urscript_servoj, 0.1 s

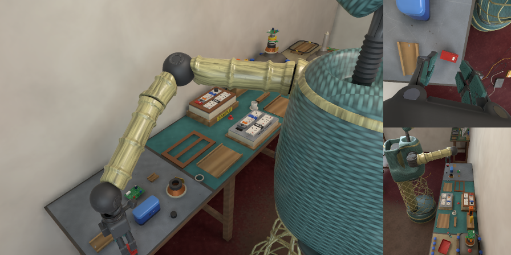R joints 94 -7 67 88 -84 -68 31, 593 311 82, -1 -2 -100, -88 47 0, 53. Torso joints 717. Camera 124 647 933, 38 -70 -61, -89 -44 -6
servoj([1.6350, -0.1173, 1.1644, 1.5381, -1.4748, -1.1828, 0.5426])
rq_move(134)
set_torso([0.717])

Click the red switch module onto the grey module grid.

servoj([1.6196, -0.1321, 1.1451, 1.5187, -1.4888, -1.1600, 0.5433])
